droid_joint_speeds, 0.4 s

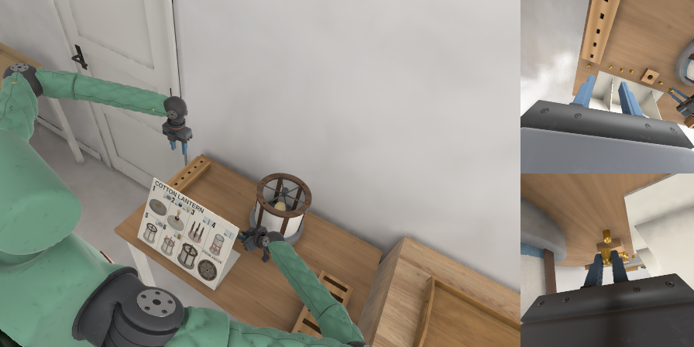R joints 50 60 -82 114 94 -30 136, 635 -161 830, 16 75 -64, -98 21 0, 17. L joints 97 51 -101 115 -89 83 68, 702 215 1082, 0 0 -100, 9 -100 0, 44. Torso joints 767. Base. Camera 2 -463 1981, 63 26 -73, 49 -86 11

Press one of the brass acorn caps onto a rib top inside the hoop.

[0.23, 0.20, 0.10, 0.30, 0.05, -0.20, 0.25, 1.00, 0.00, 0.00, 0.00, 0.00, 0.00, 0.00, 0.00, 0.60, 0.001, 0.000, 0.000, 0.000]
